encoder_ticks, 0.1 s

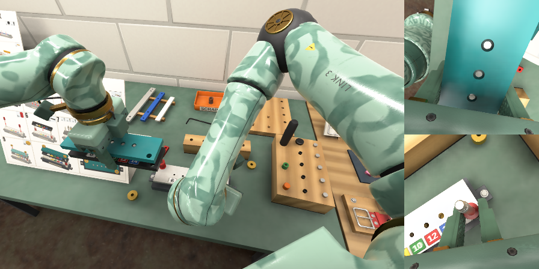R joints 104 10 -130 133 106 -114 38, 321 -166 61, 34 -48 -81, -81 -59 1, 19. L joints 103 22 -96 101 -117 103 104, 445 53 172, 0 0 -100, 84 -54 0, 58. Torso joints 351. Base. Head -22 49. Camera 135 -29 525, 61 -25 -75, -38 -93 0
3236,2159,573,3562,3255,757,2483,19,3219,2293,953,3196,718,3216,3232,58,351,0,0,2048,1796,2600

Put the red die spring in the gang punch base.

3233,2159,567,3569,3253,759,2490,0,3223,2292,955,3198,719,3220,3233,48,351,0,0,2048,1794,2600
